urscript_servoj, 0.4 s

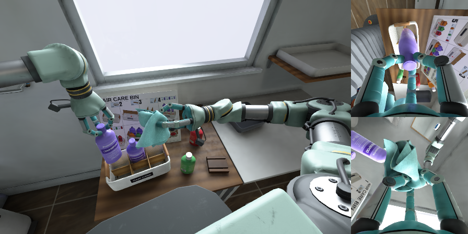R joints 59 66 -82 117 -7 43 52, 407 -111 371, 9 99 7, -1 -7 100, 12, tips 0 -1 146, 15 12 150, -17 12 143. L joints 105 22 -103 92 136 -101 -61, 508 86 322, -5 2 -100, 93 36 -4, 21, tips 0 17 145, 10 -14 145, -20 -4 146. Torso joints 486. Base. Head -23 46. Camera 101 -33 722, 64 -27 -72, -39 -92 0
servoj([1.0330, 1.1535, -1.4249, 2.0374, -0.1254, 0.7436, 0.9066]) # right
rq_move(234) # right
set_thumb([0.000, -0.001, 0.146]) # right
set_index([0.015, 0.012, 0.150]) # right
set_middle([-0.017, 0.012, 0.143]) # right
servoj([1.8243, 0.3836, -1.8028, 1.6037, 2.3822, -1.7660, -1.0582]) # left
rq_move(218) # left
set_thumb([0.000, 0.017, 0.145]) # left
set_index([0.010, -0.014, 0.145]) # left
set_middle([-0.020, -0.004, 0.146]) # left
set_torso([0.486])
set_base([0.000, 0.000, 0.0000])
set_head([-0.4005, 0.7995])

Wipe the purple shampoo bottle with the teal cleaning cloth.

servoj([1.0315, 1.1546, -1.4241, 2.0392, -0.1227, 0.7406, 0.9064]) # right
rq_move(219) # right
set_thumb([0.000, 0.025, 0.127]) # right
set_index([-0.024, -0.014, 0.117]) # right
set_middle([0.000, 0.000, 0.131]) # right
servoj([1.8261, 0.3831, -1.8027, 1.6031, 2.3849, -1.7676, -1.0579]) # left
rq_move(245) # left
set_thumb([0.000, -0.005, 0.132]) # left
set_index([-0.013, 0.009, 0.124]) # left
set_middle([0.017, 0.004, 0.122]) # left
set_base([0.000, 0.000, 0.0003])
